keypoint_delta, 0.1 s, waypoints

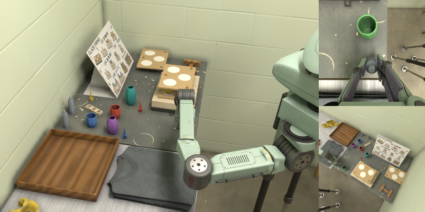R 146 1093 1304, 5 97 25, 98 0 -18, 26. Base. Camera 1158, 2 59 81, 100 -3 0

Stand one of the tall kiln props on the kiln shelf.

R500493500508501499492501501 B500500500
